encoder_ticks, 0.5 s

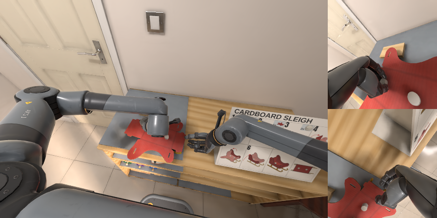R joints 39 70 -62 117 -100 52 -31, 410 -60 99, 14 87 -47, -7 -46 -88, 29, tips 17 24 124, 26 69 125, 6 70 125, -13 40 66. L joints 59 54 -76 120 -141 100 -59, 437 130 88, -1 -1 -100, -73 -68 1, 13, tips 17 -31 123, 25 -59 124, 6 -61 125, -13 -42 57. Torso joints 638. Base. Head 10 50. Camera 126 13 649, 63 11 -77, 17 -99 0
2487,2843,1337,3382,907,2642,1698,29,17,24,124,26,69,125,6,70,125,-13,40,66,2723,2663,1186,3408,440,3182,1373,13,17,-31,123,25,-59,124,6,-61,125,-13,-42,57,638,0,0,2048,2161,2617

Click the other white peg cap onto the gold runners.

2487,2842,1337,3381,907,2642,1698,29,17,24,124,25,70,125,6,70,125,-13,40,66,2718,2661,1181,3405,432,3176,1376,0,18,-46,119,24,-54,122,6,-52,121,-13,-41,58,638,0,0,2048,2160,2616
